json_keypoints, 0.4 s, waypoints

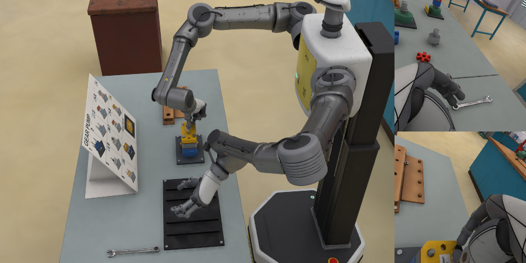R 529 -31 114, 3 -4 -100, -55 -84 1, 0, tips 18 39 122, 19 64 124, 7 47 80, -11 43 71. L 596 384 157, 76 -27 -59, -18 -96 21, 68, tips 12 -9 134, 26 -93 135, 7 -93 135, -11 -44 71. Base. Camera 554 1336 1279, -2 -75 -66, -100 6 -3
{"right": {"points": [525.4, -26.9, 234.3, 534.4, -22.9, 114.3, 523.5, -39.6, 114.6], "thumb": [17.7, 39.0, 122.5], "index": [19.1, 63.6, 123.9], "middle": [7.1, 46.8, 79.7], "ring": [-10.6, 43.4, 71.3]}, "left": {"points": [504.6, 416.3, 227.3, 588.1, 341.5, 166.1, 604.2, 425.7, 147.9], "thumb": [11.7, -8.7, 133.9], "index": [25.8, -92.5, 135.5], "middle": [7.3, -92.6, 135.1], "ring": [-10.7, -43.6, 71.2]}, "base": [0.0, 0.0, 0.000]}

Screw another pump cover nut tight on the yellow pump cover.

{"right": {"points": [529.5, -25.3, 232.9, 538.8, -28.2, 112.8, 520.2, -35.6, 113.2], "thumb": [17.7, 44.0, 120.5], "index": [19.0, 59.0, 121.3], "middle": [7.1, 46.8, 76.7], "ring": [-10.6, 43.4, 68.3]}, "left": {"points": [505.2, 415.4, 227.3, 588.7, 340.5, 166.1, 604.9, 425.0, 147.9], "thumb": [11.5, -8.2, 133.8], "index": [25.7, -92.6, 135.5], "middle": [7.2, -93.4, 135.1], "ring": [-10.8, -43.2, 70.6]}, "base": [0.0, 0.1, 0.000]}
